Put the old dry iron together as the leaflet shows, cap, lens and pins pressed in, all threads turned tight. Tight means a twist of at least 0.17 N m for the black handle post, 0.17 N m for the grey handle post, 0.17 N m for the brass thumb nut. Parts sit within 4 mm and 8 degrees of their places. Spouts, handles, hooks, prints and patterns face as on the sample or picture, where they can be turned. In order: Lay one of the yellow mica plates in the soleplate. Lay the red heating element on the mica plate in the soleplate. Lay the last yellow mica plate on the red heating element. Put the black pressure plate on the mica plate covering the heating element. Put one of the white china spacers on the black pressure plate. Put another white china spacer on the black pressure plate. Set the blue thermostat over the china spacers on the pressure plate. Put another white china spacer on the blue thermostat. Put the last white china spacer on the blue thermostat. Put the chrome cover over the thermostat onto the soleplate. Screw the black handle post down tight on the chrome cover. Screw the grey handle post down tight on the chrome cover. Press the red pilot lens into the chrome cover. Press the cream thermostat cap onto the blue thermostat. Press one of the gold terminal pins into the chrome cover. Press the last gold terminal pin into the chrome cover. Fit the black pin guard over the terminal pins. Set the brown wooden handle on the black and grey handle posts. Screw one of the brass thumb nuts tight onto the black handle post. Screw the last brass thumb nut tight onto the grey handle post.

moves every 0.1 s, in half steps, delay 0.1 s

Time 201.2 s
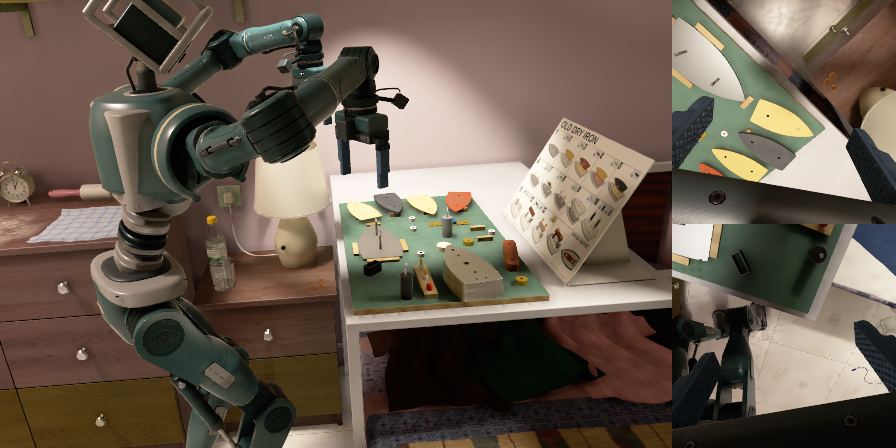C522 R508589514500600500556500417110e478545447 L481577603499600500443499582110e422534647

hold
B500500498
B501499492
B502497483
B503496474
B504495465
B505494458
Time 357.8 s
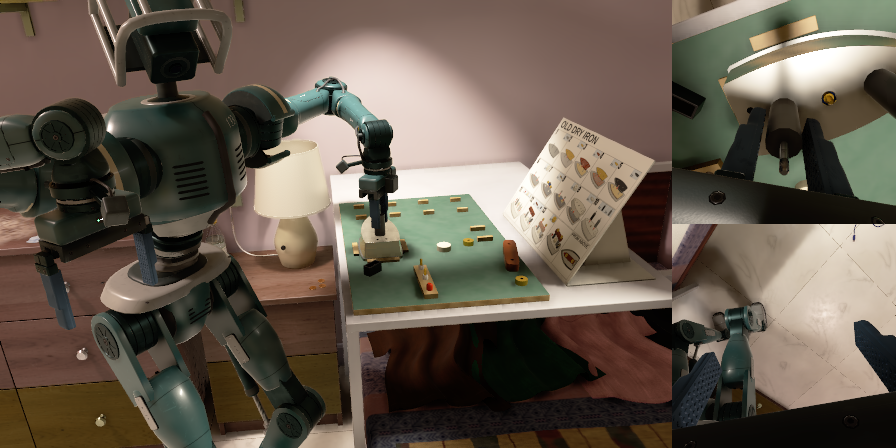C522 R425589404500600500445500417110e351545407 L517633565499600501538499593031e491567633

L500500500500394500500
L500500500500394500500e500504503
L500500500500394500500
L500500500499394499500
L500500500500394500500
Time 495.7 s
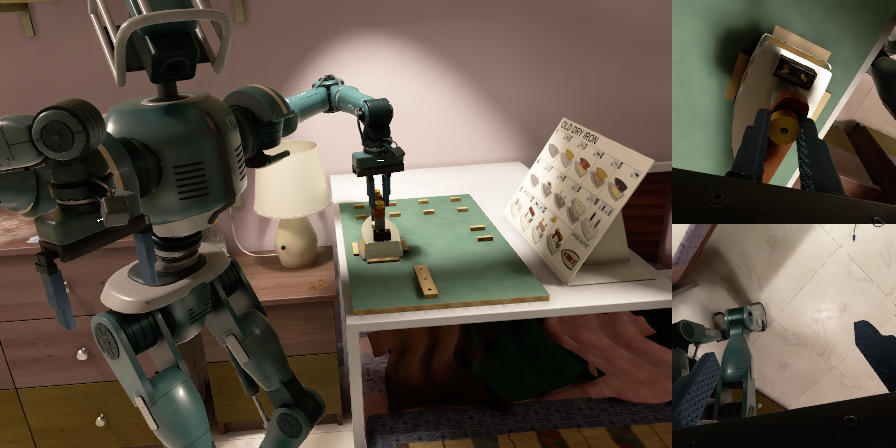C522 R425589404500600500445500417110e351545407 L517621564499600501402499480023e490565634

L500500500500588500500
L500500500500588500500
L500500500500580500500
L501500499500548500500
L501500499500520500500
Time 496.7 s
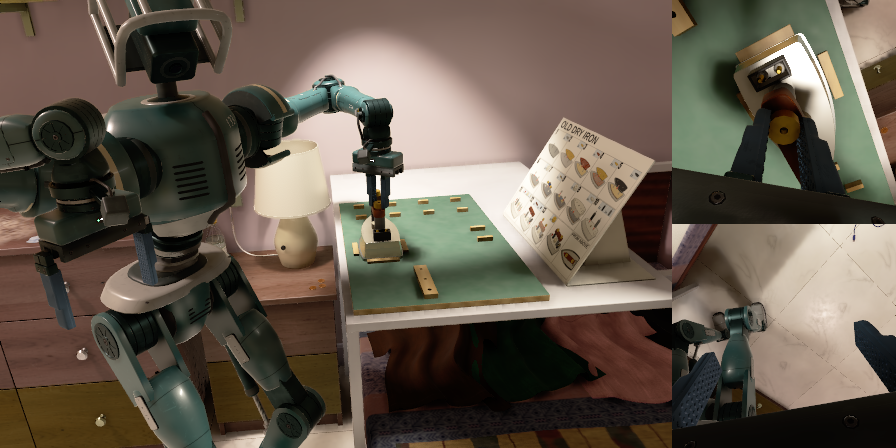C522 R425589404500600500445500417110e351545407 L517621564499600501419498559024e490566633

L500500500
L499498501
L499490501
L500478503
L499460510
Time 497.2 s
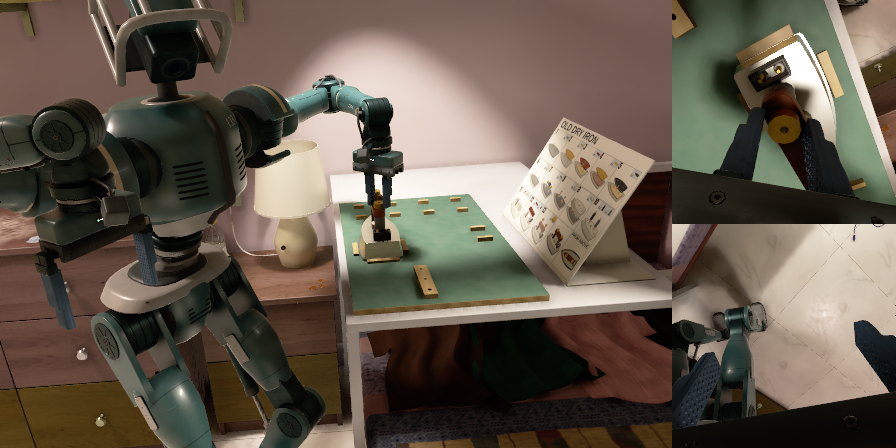C522 R425589404500600500445500417110e351545407 L517620564499600501420498560032e490566633

L498448526
L498460555500498500500e444502528
L498482582500498500504
L496504584500498500500
L496518570
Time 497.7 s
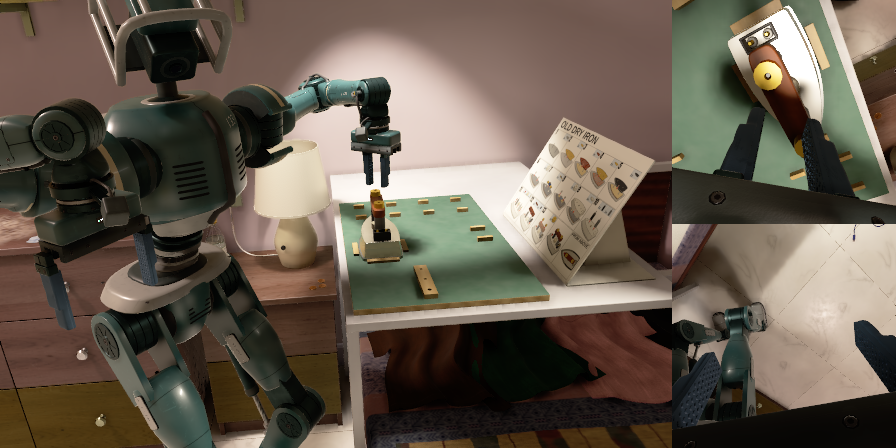C522 R425589404500600500445500417110e351545407 L517611575499600501420499560035e479565639

L499524543
L499522518500498500500
L500512506
hold
L500500500
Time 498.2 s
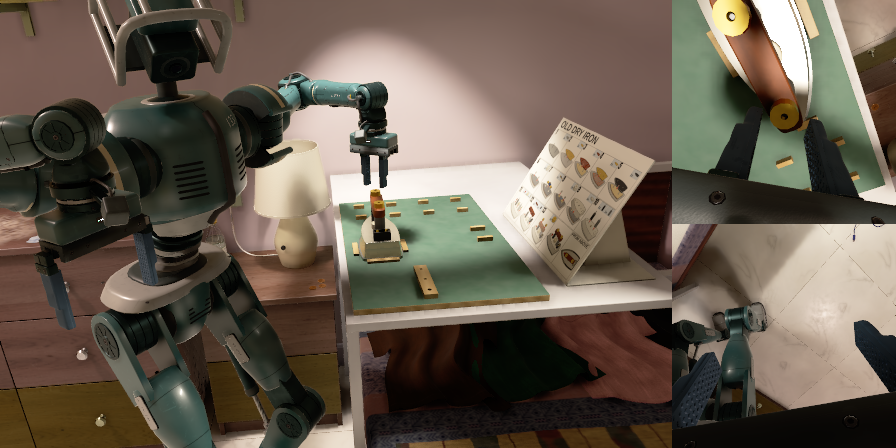C522 R425589404500600500445500417110e351545407 L516616586499600500419499559036e467564642

hold
L500502500
L500506500
L500512500
L500518500
L500520500
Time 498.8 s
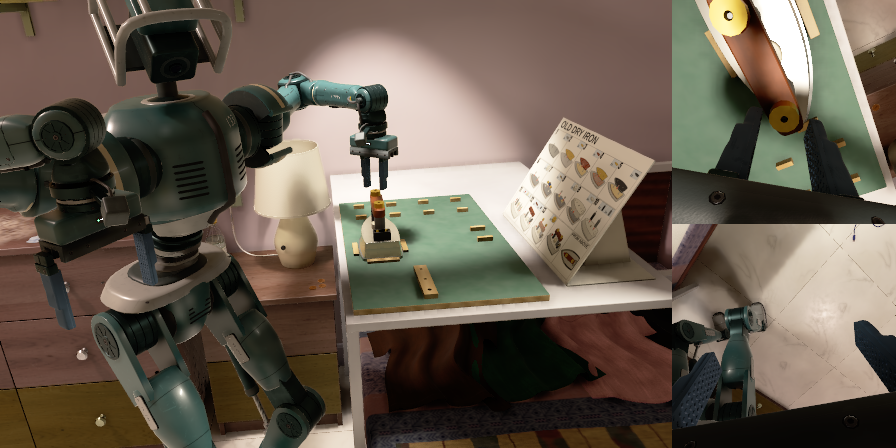C522 R425589404500600500445500417110e351545407 L516617586499600501419499559036e467564642

L500518500
L500514500
hold
L500502500
L500500500500500500479
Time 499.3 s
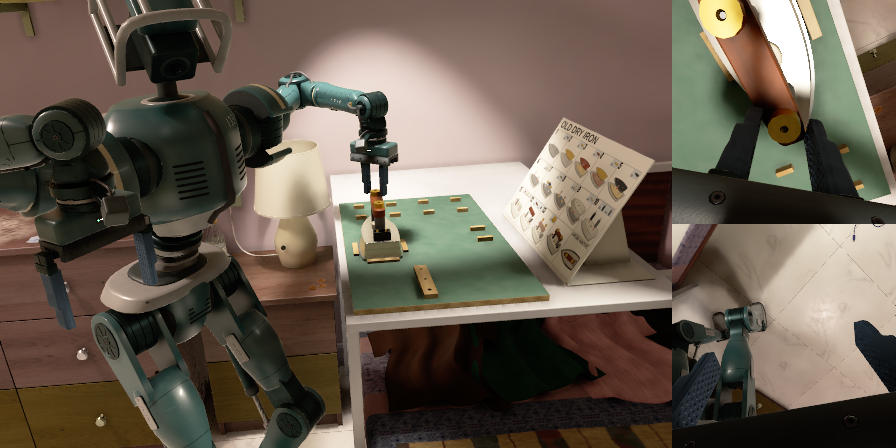C522 R425589404500600500445500417110e351545407 L516621586499600501419499559036e467563641

hold
hold
hold
hold
hold
L500500500500534500500
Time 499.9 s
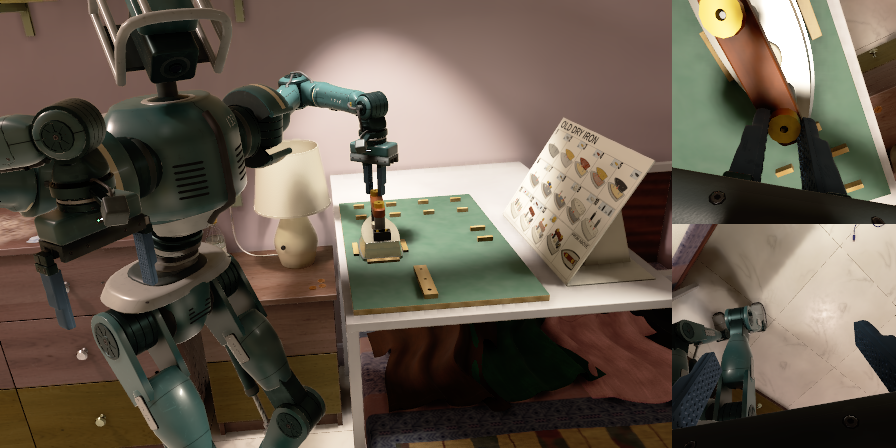C522 R425589404500600500445500417110e351545407 L516621586499600501419499559024e467563642

L500500500500568500500e500506500
L500500500500584500500
L500500500500584500500
L500500500500582500500
L500500500500580500500e504506498
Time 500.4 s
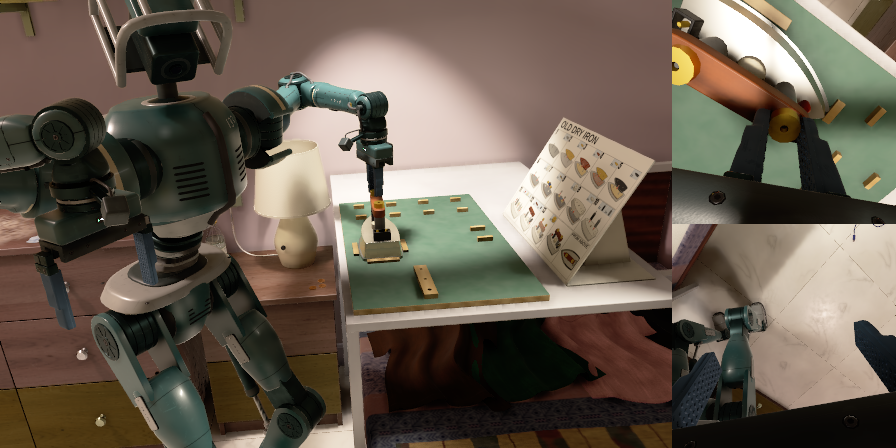C522 R425588404500600500445500417110e351545407 L516621586499600501468499595024e467564641

L500500500500552500500
L500500500500522500500
hold
hold
L500500500500500500510
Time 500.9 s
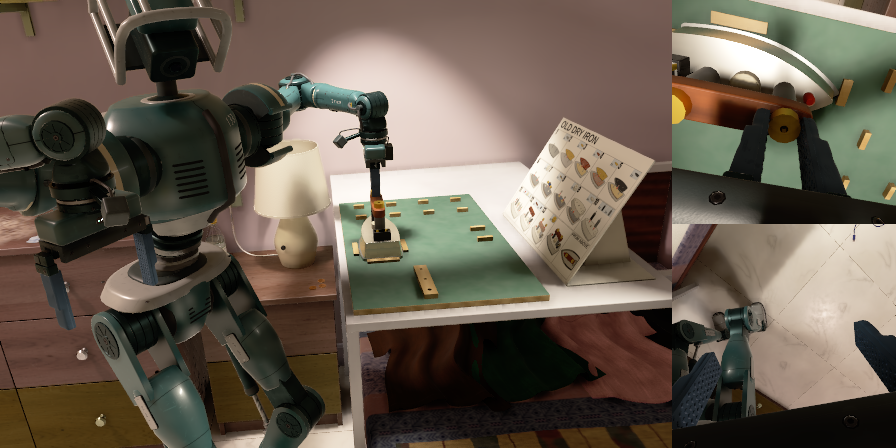C522 R425589404500600500445500417110e351545407 L516621586499600501498499600024e467564642

L500500500500500500508
hold
hold
L500498500
L500492500
L500482500
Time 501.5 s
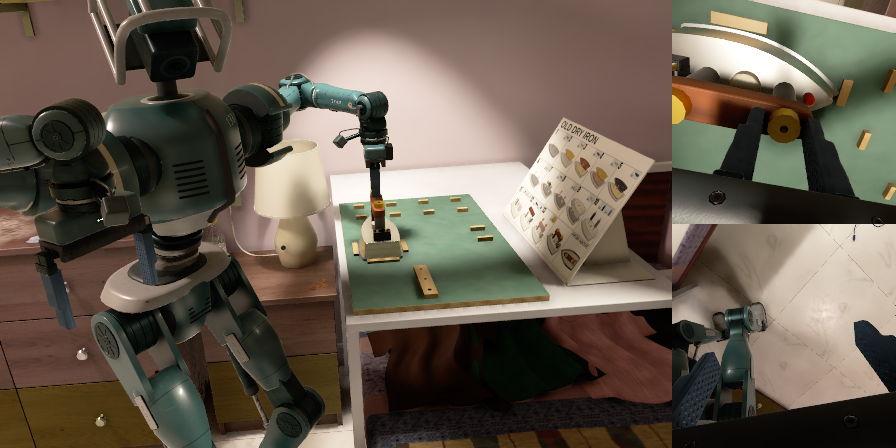C522 R425589404500600500445500417110e351545407 L516621586499600501498499600032e467564642

L500464500
L501446499
L502432491
L504426481500500500538
L506446467
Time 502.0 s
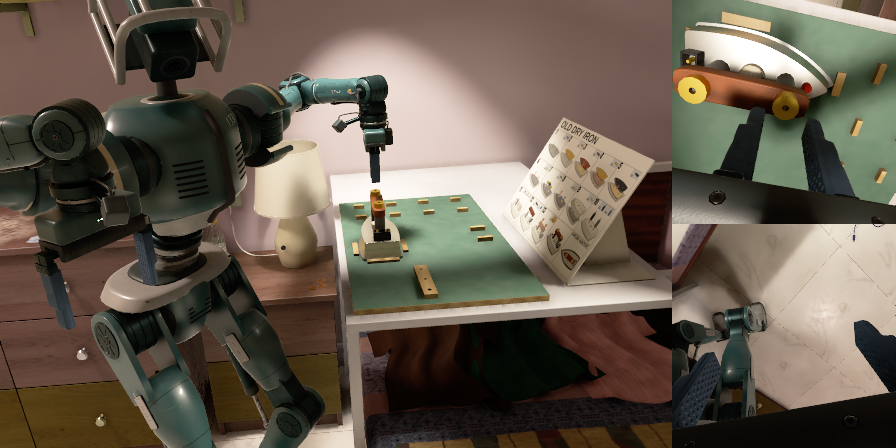C522 R425589404500600500445500417110e351545407 L516609585499600500498499600032e469565641

L510474457
L508494461501500501500
L505502474
L502502489
hold
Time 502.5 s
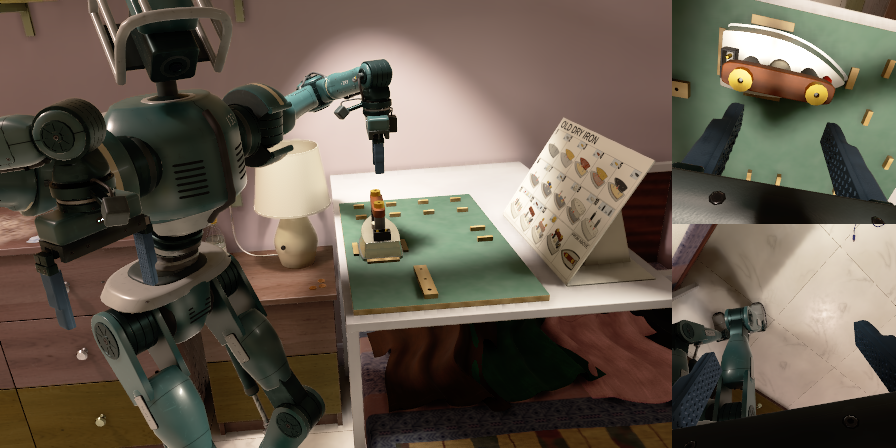C522 R425589404500600500445500417110e351545407 L518602576499600501498499600069e481565638

hold
hold
hold
hold
hold
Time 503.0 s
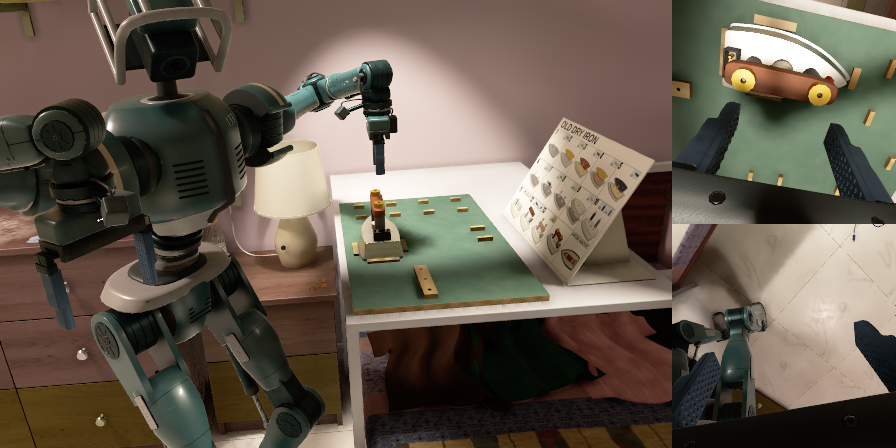C522 R425589404500600500445500417110e351545407 L518602576499600501498499600070e481565638

hold
hold
hold
hold
hold
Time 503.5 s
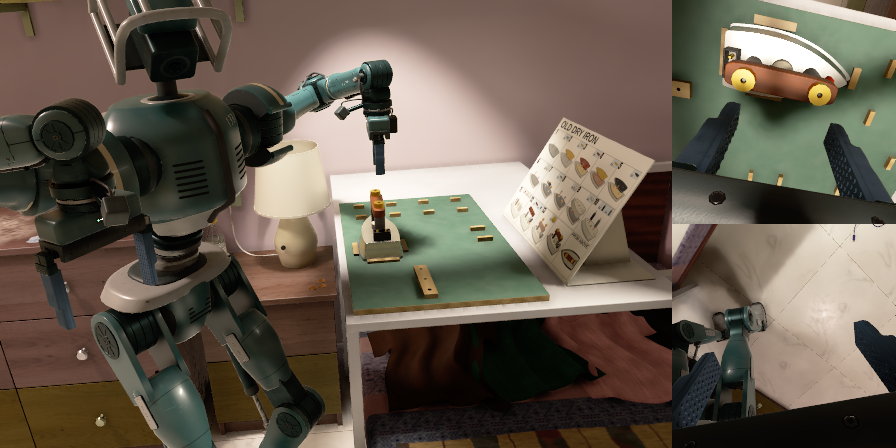C522 R425589404500600500445500417110e351545407 L518602576499600501498499600070e481565638

done
